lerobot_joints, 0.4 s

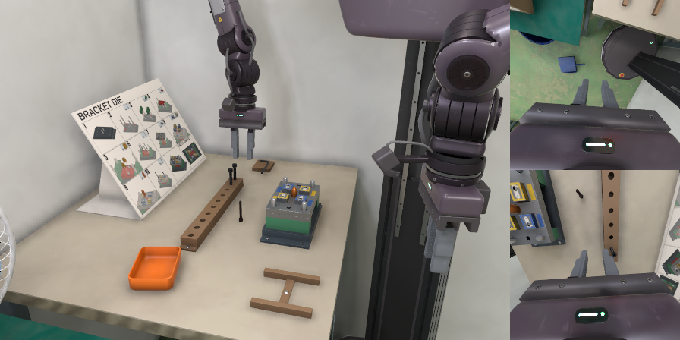R joints 8 104 -106 123 12 -15 60, 47 -419 130, 7 4 -100, 38 -92 -1, 28. L joints 86 37 -124 124 -60 -22 111, 298 138 185, 1 0 -100, -86 -50 0, 24. Torso joints 909. Camera 841 251 531, -72 -57 -39, -62 79 -1
{"right_j1.pos": 7.7, "right_j2.pos": 104.4, "right_j3.pos": -106.2, "right_j4.pos": 122.6, "right_j5.pos": 12.2, "right_j6.pos": -15.4, "right_j7.pos": 59.8, "right_grip.pos": 25, "left_j1.pos": 86.4, "left_j2.pos": 37.3, "left_j3.pos": -123.9, "left_j4.pos": 123.5, "left_j5.pos": -59.9, "left_j6.pos": -21.9, "left_j7.pos": 111.4, "left_grip.pos": 22, "t1.pos": 909.1}

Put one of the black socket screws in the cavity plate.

{"right_j1.pos": 8.2, "right_j2.pos": 102.6, "right_j3.pos": -103.4, "right_j4.pos": 113.9, "right_j5.pos": 4.9, "right_j6.pos": -10.9, "right_j7.pos": 63.7, "right_grip.pos": 25, "left_j1.pos": 86.5, "left_j2.pos": 37.5, "left_j3.pos": -124.0, "left_j4.pos": 123.6, "left_j5.pos": -59.8, "left_j6.pos": -21.9, "left_j7.pos": 111.3, "left_grip.pos": 22, "t1.pos": 909.1}
